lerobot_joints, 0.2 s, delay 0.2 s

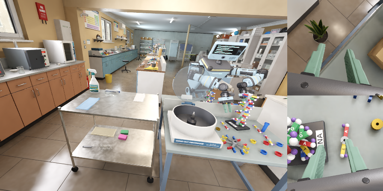R joints 124 44 -101 75 -103 53 34, 724 -315 134, 54 5 -84, 7 -100 -2, 36. L joints 130 33 -116 120 -124 76 110, 512 152 74, 47 12 -87, 24 -97 0, 36. Torso joints 350. Base. Camera 1437 -1223 618, -89 21 -40, 20 98 6
{"right_j1.pos": 124.1, "right_j2.pos": 43.5, "right_j3.pos": -100.9, "right_j4.pos": 75.4, "right_j5.pos": -102.8, "right_j6.pos": 52.9, "right_j7.pos": 34.2, "right_grip.pos": 33, "left_j1.pos": 129.8, "left_j2.pos": 32.7, "left_j3.pos": -116.0, "left_j4.pos": 120.2, "left_j5.pos": -124.0, "left_j6.pos": 76.0, "left_j7.pos": 109.7, "left_grip.pos": 33, "t1.pos": 349.8, "forward.pos": 0.0, "left.pos": 0.0, "turn_left.pos": 0.0}

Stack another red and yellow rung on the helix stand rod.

{"right_j1.pos": 119.3, "right_j2.pos": 37.0, "right_j3.pos": -100.4, "right_j4.pos": 60.1, "right_j5.pos": -98.0, "right_j6.pos": 49.8, "right_j7.pos": 25.6, "right_grip.pos": 33, "left_j1.pos": 130.0, "left_j2.pos": 32.8, "left_j3.pos": -116.0, "left_j4.pos": 120.3, "left_j5.pos": -124.0, "left_j6.pos": 76.1, "left_j7.pos": 109.7, "left_grip.pos": 33, "t1.pos": 349.2, "forward.pos": -0.3, "left.pos": 0.0, "turn_left.pos": 0.0}
